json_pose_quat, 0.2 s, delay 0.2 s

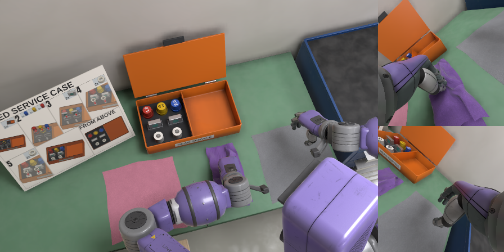R 400 -237 142, 1 0 -100, 100 4 1, 47, tips 15 16 124, 24 78 125, 7 78 125, -10 40 66. L 392 7 35, 1 -1 -100, -97 23 -1, 0, tips 14 -37 124, 23 -47 124, 4 -49 125, -13 -47 122. Base. Camera 69 255 1300, 39 -13 -91, -38 -93 -3
{"right": {"position": [0.400, -0.237, 0.142], "rotation": [0.004, 0.692, 0.722, 0.006], "gripper": 0.047, "thumb": [0.015, 0.016, 0.124], "index": [0.024, 0.078, 0.125], "middle": [0.007, 0.078, 0.125], "ring": [-0.010, 0.040, 0.066]}, "left": {"position": [0.392, 0.007, 0.035], "rotation": [0.004, -0.621, 0.784, -0.006], "gripper": 0.000, "thumb": [0.014, -0.037, 0.124], "index": [0.023, -0.047, 0.124], "middle": [0.004, -0.049, 0.125], "ring": [-0.013, -0.047, 0.122]}, "base": [0.000, 0.000, 0.000]}

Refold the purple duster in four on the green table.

{"right": {"position": [0.400, -0.237, 0.143]}, "left": {"position": [0.392, 0.006, 0.019], "rotation": [0.002, -0.634, 0.774, 0.001], "thumb": [0.017, -0.055, 0.118], "index": [0.020, -0.036, 0.120], "middle": [0.005, -0.045, 0.123]}}
